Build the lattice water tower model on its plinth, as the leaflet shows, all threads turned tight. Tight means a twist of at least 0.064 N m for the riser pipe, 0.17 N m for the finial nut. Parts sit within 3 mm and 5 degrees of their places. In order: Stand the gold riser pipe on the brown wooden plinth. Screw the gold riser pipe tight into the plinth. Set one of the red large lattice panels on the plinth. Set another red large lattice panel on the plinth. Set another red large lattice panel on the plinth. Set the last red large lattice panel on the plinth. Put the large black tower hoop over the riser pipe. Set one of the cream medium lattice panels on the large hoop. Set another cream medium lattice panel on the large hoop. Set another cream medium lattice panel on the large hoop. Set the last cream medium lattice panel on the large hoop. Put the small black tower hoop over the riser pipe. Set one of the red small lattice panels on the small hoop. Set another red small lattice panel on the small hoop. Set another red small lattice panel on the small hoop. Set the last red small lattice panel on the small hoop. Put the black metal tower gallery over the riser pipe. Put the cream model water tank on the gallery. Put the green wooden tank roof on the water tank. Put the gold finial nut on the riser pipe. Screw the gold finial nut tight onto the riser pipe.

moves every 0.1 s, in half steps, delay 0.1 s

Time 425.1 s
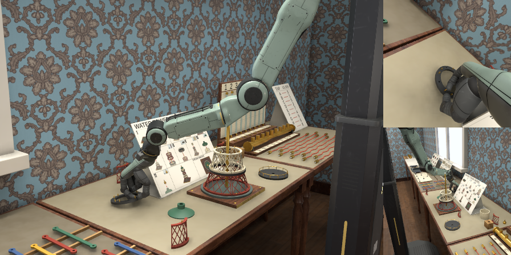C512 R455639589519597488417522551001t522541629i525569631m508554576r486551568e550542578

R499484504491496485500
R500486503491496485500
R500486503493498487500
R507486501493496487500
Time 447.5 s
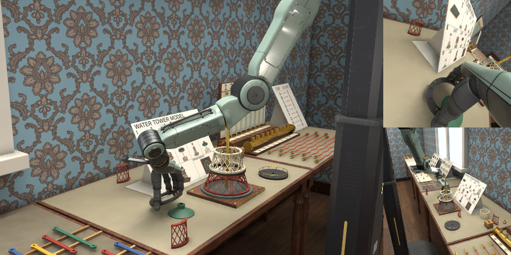C512 R480633577506600502532496595109t520490648i528620649m505616650r484611646e547540563

R500488500
R500490500
R500494500
R500496500
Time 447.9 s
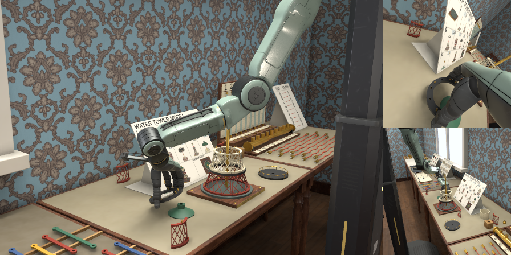C512 R480630577506600503532495595109t520490648i528620649m505616650r484611646e547540563

hold
hold
R500512500497500503500
R502524501493500505500
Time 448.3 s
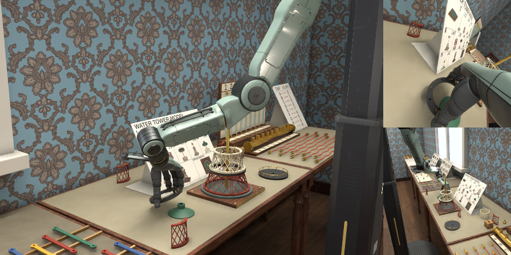C512 R479631577506600502532496595109t520490648i528620649m505616650r484611646e547540563

R502530501492500504500
R500528500492500504500
R499520502t500521504i498484502
R500510500
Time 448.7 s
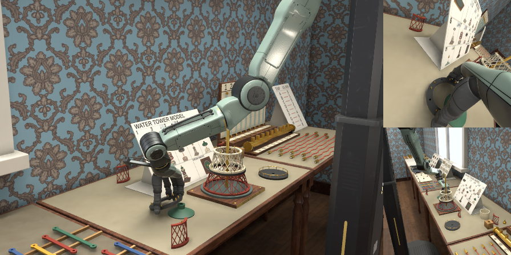C512 R480637577503600497532502595109t520490648i528620649m505616650r484611646e547540564

R500502500
hold
R502500501
hold
R500502500t500516504i499489502m501496500
Rt500505502i500496501m500499500
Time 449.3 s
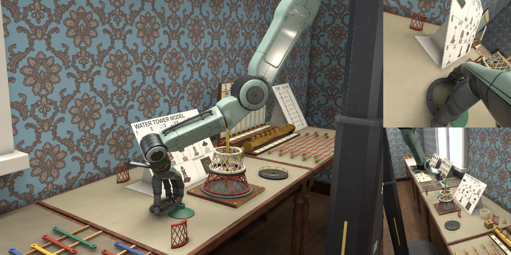C512 R479638577503600497532502595108t520490648i528619649m505615650r484611646e546540564

Rt501500500i500501500m500501500
Rt501500500r500501500
Rm500501500r500502500
Rt500499500i500501500m500501500
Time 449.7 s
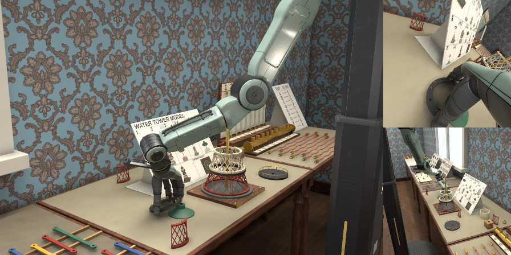C512 R479638577503600497532502595111t520488648i528620649m505616650r484611646e546540564

Rt500497499i500503500m500504500r500504500
Rt499492496i500507499m500509500r500508500
Rt499494497m500509499r500510500
Rt499498498r500512499
